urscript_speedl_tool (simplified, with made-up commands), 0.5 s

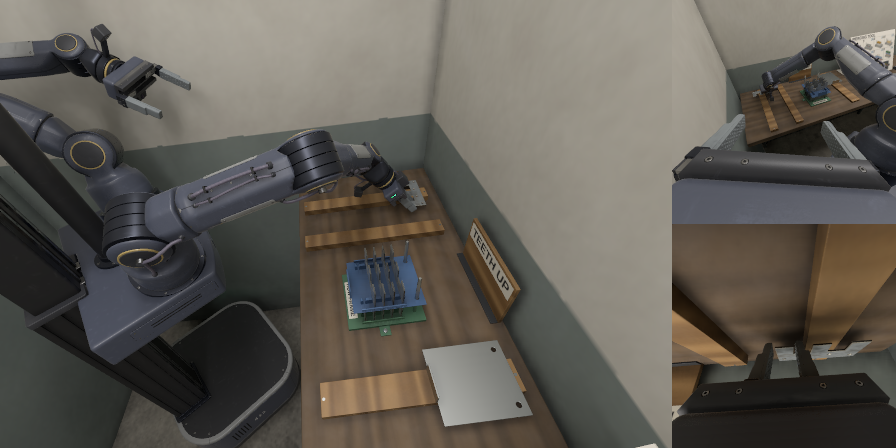R 173 632 709, 61 79 4, -7 1 100, 31. L -412 267 724, 88 43 -20, -29 14 -95, 110. Base. Camera 1508, -6 70 71, 100 8 0

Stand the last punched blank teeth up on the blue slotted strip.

right: speedl(in_tool([0.002, 0.001, 0.009, 0.00, 0.00, 0.00]), a=5)
right: rq_move(255)
left: speedl(in_tool([0.000, 0.000, 0.000, 0.00, 0.00, 0.00]), a=5)
left: rq_move(0)
set_base([0.000, 0.000, 0.000])
